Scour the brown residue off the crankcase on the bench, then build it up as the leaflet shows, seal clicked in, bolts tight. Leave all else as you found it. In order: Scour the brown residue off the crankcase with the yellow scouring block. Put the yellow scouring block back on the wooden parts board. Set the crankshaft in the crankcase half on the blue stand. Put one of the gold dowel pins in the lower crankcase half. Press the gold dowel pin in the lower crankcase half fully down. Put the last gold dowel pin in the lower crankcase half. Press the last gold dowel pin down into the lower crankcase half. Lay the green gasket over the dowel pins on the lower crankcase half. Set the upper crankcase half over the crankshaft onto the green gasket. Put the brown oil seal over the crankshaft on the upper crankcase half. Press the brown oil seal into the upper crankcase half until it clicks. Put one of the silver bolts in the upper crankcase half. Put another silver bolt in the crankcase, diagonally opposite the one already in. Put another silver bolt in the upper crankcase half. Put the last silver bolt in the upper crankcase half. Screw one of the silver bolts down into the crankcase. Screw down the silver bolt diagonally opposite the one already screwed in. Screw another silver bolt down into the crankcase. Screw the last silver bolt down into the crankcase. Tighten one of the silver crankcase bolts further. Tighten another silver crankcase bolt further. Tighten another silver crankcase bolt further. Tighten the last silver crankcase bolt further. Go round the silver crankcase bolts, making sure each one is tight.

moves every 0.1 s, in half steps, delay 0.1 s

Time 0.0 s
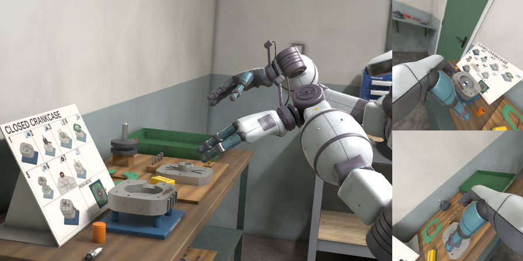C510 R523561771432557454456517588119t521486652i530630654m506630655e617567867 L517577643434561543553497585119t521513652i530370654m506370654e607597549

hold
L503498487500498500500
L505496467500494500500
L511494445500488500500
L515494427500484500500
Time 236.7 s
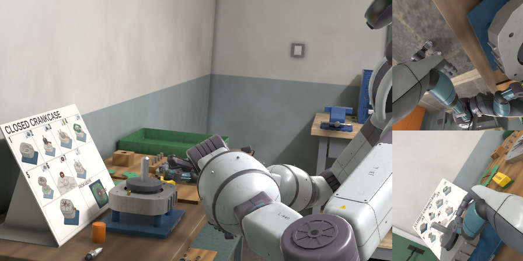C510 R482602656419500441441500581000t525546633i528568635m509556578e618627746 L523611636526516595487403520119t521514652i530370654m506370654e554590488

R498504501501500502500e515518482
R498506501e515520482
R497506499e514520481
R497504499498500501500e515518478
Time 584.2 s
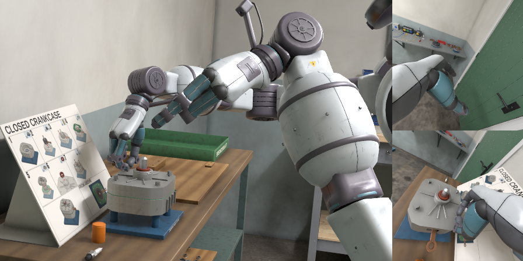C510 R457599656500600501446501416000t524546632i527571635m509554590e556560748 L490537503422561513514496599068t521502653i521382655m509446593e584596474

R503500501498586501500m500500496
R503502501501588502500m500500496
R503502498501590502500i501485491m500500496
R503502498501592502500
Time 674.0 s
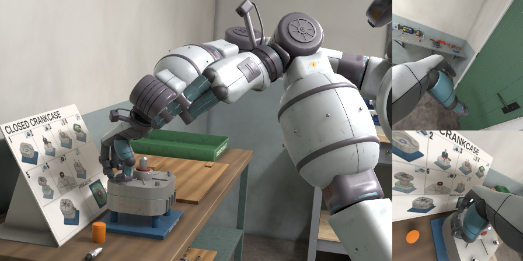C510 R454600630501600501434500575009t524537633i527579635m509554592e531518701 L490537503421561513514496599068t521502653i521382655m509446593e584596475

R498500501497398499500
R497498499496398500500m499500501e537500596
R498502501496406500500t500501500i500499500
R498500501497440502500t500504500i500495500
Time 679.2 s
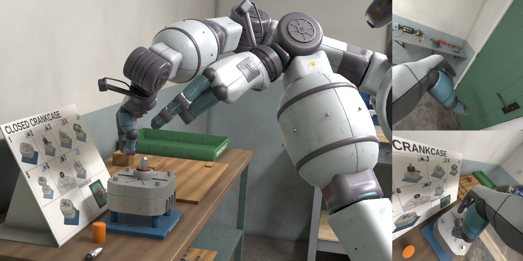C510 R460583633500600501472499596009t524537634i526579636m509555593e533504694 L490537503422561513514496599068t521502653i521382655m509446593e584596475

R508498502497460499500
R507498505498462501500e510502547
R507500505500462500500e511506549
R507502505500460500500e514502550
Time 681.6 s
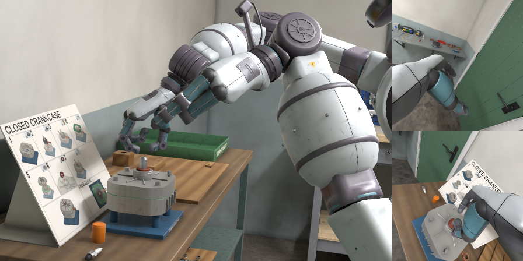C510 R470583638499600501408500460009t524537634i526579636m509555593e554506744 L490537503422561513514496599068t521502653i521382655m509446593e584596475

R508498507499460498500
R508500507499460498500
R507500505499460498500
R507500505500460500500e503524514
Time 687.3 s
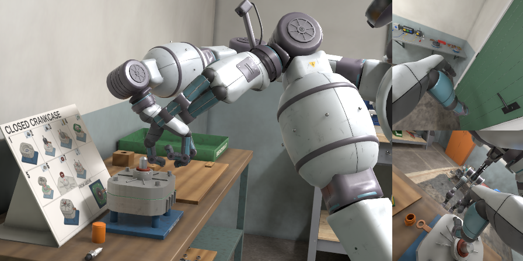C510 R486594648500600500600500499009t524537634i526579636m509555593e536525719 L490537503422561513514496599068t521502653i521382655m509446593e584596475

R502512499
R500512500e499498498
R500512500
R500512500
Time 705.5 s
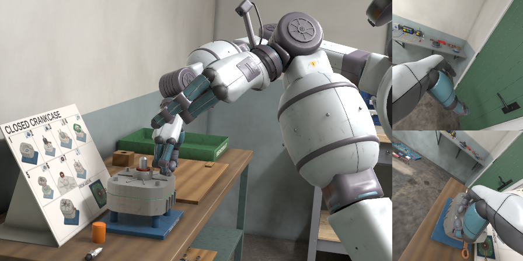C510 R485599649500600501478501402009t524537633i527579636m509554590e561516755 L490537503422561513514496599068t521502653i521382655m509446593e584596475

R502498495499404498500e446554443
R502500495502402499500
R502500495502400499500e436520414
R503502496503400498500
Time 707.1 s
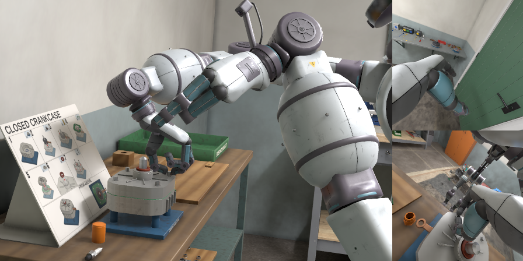C510 R487599648500600500600500496000t524543634i527571636m509554592e536528720 L490537503422561513514496599068t521502653i521382655m509446593e584596475

R496500505500614500500t502512493i503486493m500500496e545504589
R496500505498618501500e555496600
R496500505498620501500t503513494i502486493m500500496e565486604
R498502505498618501500m500500496
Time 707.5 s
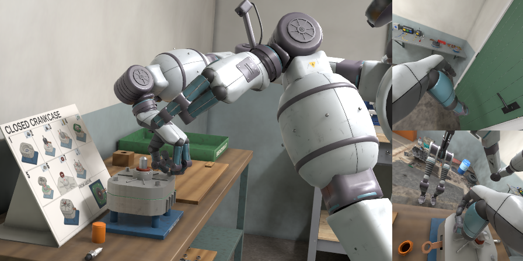C510 R486599648500600502579501439000t523545632i529570635m509554589e544529734 L490537503422561513514496599068t521502653i521382655m509446593e584596475

R498502505497610502500m500500496e571470591
R500502504497604502500m500500496
R502502503497592502500e553438550
R504502503497578502500m500500496
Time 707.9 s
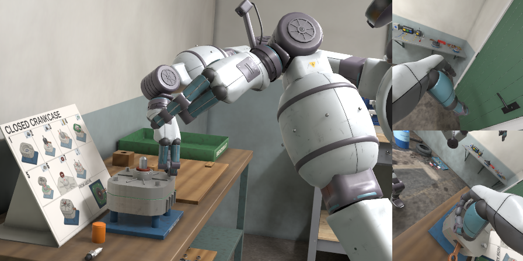C510 R485599649500600502503502400000t524545632i532569635m509554584e556522751 L490537503421561513514496599068t521502653i521382655m509446593e584596475

R504502503498568501500e530414509
R503504501498560501500
R504502500501536502500t504513493m500501498
R503502498501514502500
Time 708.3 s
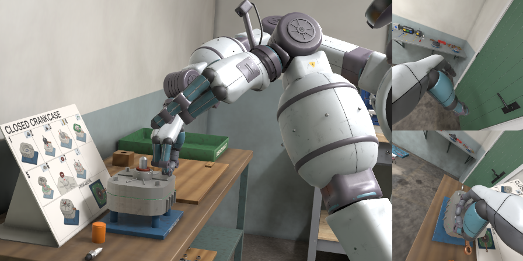C510 R485599650501600501455501411000t524545632i532569635m509554580e563506754 L490537503422561513514496599068t521502653i521382655m509446593e584596475

hold
hold
R500500500500500500500
hold
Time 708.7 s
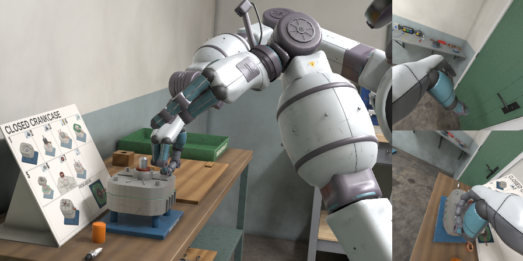C510 R485599650500600501449501414000t524545632i532568635m509555579e563503753 L490537503422561513514496599068t521502653i521382655m509446593e583596475

hold
hold
hold
R502502499t502508496i498492495
R503502498t500501500i500499500
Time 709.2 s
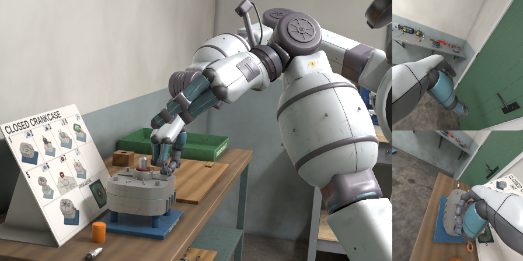C510 R485599650500600501449501414000t524545632i532568635m509555579e563503753 L490537503422561513514496599068t521502653i521382655m509446593e584596475

R503502498500502500500t500499500i501500500
Ri502501500
R502502499500502500500t501498500
R500502500500498500500i500502500
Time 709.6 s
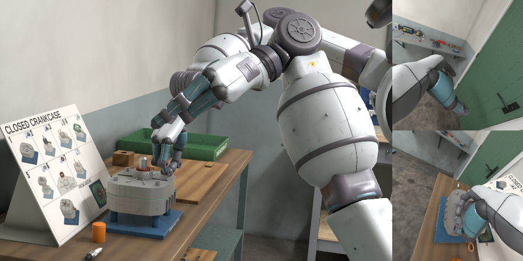C510 R485599649500600501448501414000t523544632i532569635m509555579e563502753 L490537503422561513514496599068t521502653i521382655m509446593e584596475

R497502499500478500500t501495500i500506500m500500502
R497500499500456500500t501491501i498509500m500499507
R500502500500442500500t500493501i496507500m500500507e484582509
R499500498500430500500t500498500i497504500m500500508
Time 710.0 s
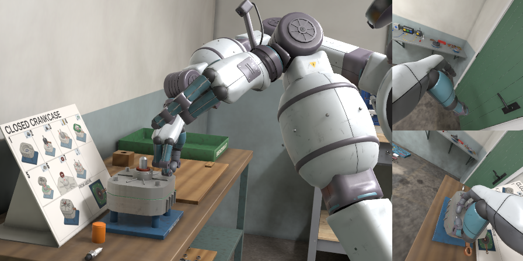C510 R485599649500600501466501406008t524537633i531576635m509554583e562510755 L490537503422561513514496599068t521502653i521382655m509446593e584596475

R500500496499418498500i497501500m500500507e458576470
R502502495499408498500t500502500i498501500m500500506e449564453
R500500496499404498500i498500500m500500504
R500500496502400499500e438530422
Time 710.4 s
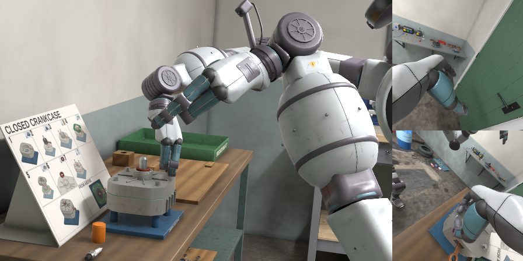C510 R485599649499600500523500403009t524537633i527579635m509554591e556525751 L490537503422561513513496599068t521502653i521382655m509446593e583596475

R503500496502400499500
R503498496503400498500e439508406
R503502496503400498500e446498407
R503500496503398498500
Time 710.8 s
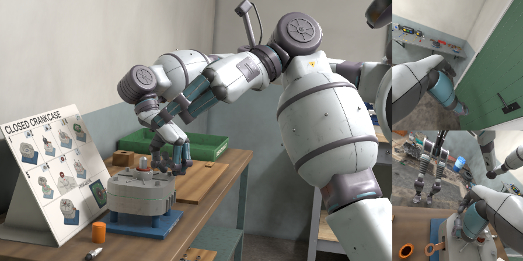C510 R486599649499600499580500440008t524538633i526579635m509554593e544530736 L490537503422561513513496599068t521502653i521382655m509446593e583596475

R503500498504398500500e461488418
R502502499504420500500t500503500i500496500
R500498500504460500500t500504500i500495500
Rt500504500i501495500
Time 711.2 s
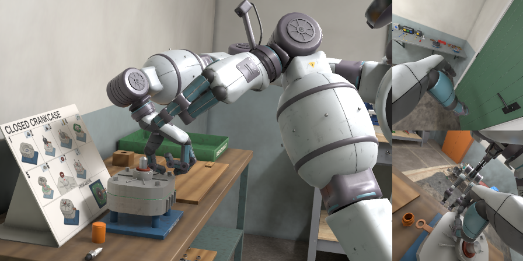C510 R486599648500600499600500497006t524539633i526577636m509554593e537529721 L490537503422561513513496599068t521502653i521382655m509446593e584596475

Rt500503500i501495500
Rt500503500i501495500
R500502500503502501500t500503500i500495500
R499502498501528502500t500504500i500500499
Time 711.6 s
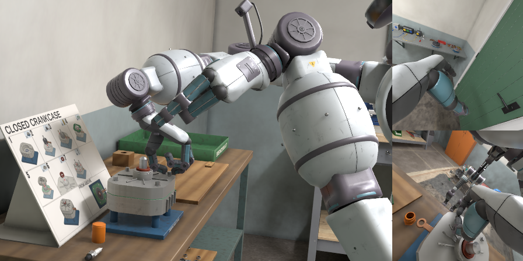C510 R486599648500600500600500498000t524543633i527571636m509554593e536529719 L490537503422561513514496599068t521502653i521382655m509446593e584596475

R497500499500570500500t500504500e523504549
R495502503500604500500t500502498i501496498e535506575
R496500505500618500500t501507496i502490496m500500497e551498595
R497500504498620501500t502511493i503485493m500499496e560498604
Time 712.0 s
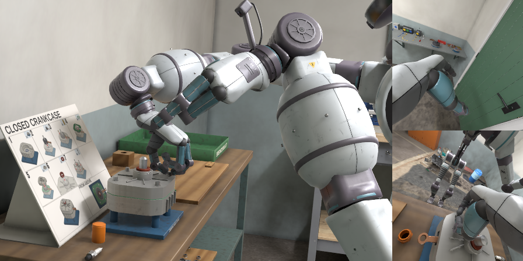C510 R486599648500600502586501450000t524545633i527571635m509554593e539529727 L490537503422561513514496599068t521502653i521382655m509446593e584596475

R497498504497620502500t502513493i502485492e572486609
R498500505497616502500i502484491m500500496e574474601
R500500504497608502500t502514493m500500496
R500500504497598502500i503485492m500500496e560446563
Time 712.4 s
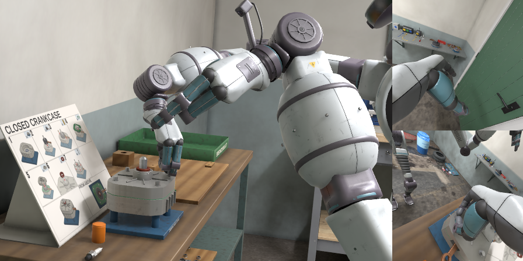C510 R485599649500600502522502403000t524545633i527569636m509554587e552526746 L490537503422561513514496599068t521502653i521382655m509446593e584596475

R502500503497584502500m500500496
R502502503497570502500
R504502503498564501500m500500496e525422504
R504502500498552501500t501509496i500491495m500500499
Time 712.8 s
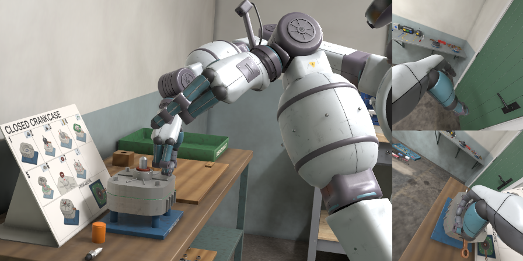C510 R485599649500600501466501406000t525545633i529569636m509554583e561515755 L490537503422561513514496599068t521502653i521382655m509446593e584596475

R504502500501532502500t500501499i500498499m500500501
Rt500499500i500501500
R502502499500502500500m500500502
R502502499500502500500t501499500i500502500
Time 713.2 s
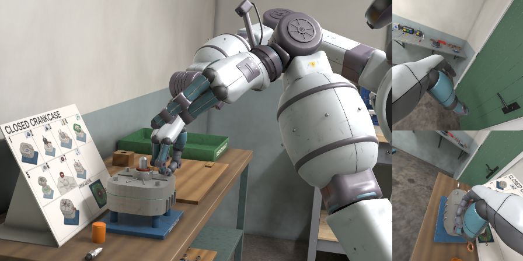C510 R485599649500600501449501414000t524544633i529570636m509554583e563503754 L490537503422561513514496599068t521502653i521382655m509446593e583596475

Rt501498500i500502500
R502500499500492500500t501495500i500505500e498506501
R499500498500470500500t500491501i498509500m500500504e496546514
R497500499500450500500t500493500i498507499m500500506
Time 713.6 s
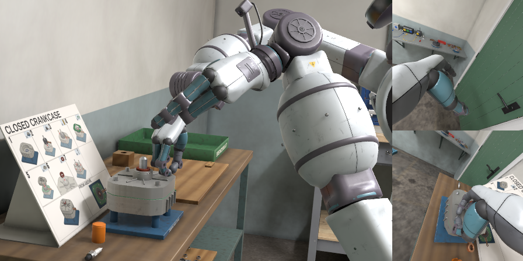C510 R485599649500600501451501413003t525541633i529573636m509554584e563503754 L490537503422561513514496599068t521502653i521382655m509446593e583596475

R500504500500438500500t500498500m500500507e480588504
R497500499499426498500t500502500i499501500
R500500496499416498500i499500500m500501503e456572465
R502502495499408498500e448556449
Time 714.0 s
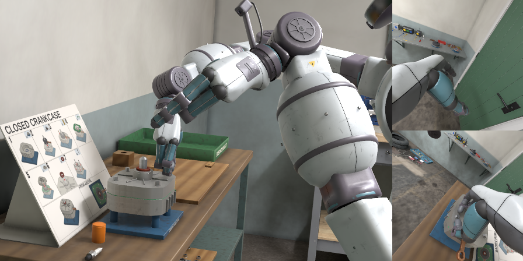C510 R485599649500600501495501400009t524537633i527579635m509554591e560519754 L490537503422561513514496599068t521502653i521382655m509446593e583596475

R502500495500402500500
R502500495502398499500m500500501e435530417
R503502496503398496500e435520408
R501498497503400498500e441504407
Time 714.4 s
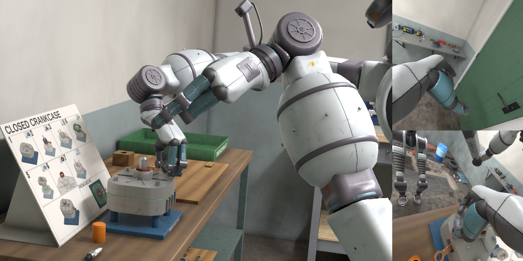C510 R486599649499600500560500420009t524538633i526579635m509555593e549529743 L490537503422561513513496599068t521502653i521382655m509446593e584596475

R503500496502400499500e450496411
R503500498503398501500
R504500500504400500500i500499500e463490422
R502500499504432500500t500504500i501495500
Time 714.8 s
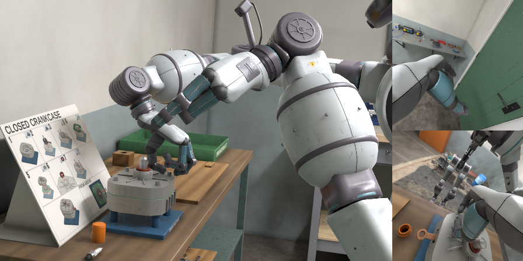C510 R486599648499600498597500477008t524538633i526579635m509554593e539530726 L490537503422561513513496599068t521502653i521382655m509446593e584596475

R500500500504470500500
Rt500504500i501495500
Rt499503500i500495500
R500500500502502499500i500495500
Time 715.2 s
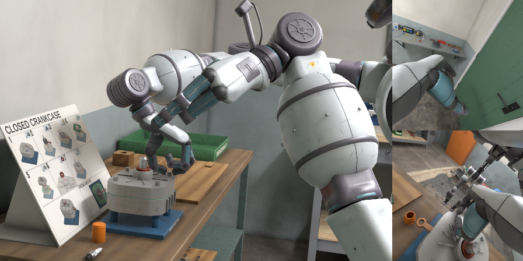C510 R486599648500600500600500499002t525542633i527574635m509554593e536529720 L490537503422561513514496599068t521502653i521382655m509446593e584596475

R499500498502506499500t500503500i500495500
R499500498500540500500t500504500i500500499e508502523
R497500499501582502500t500501499i500498499
R495500503500610500500t501505496i502493496m500500497e543506586
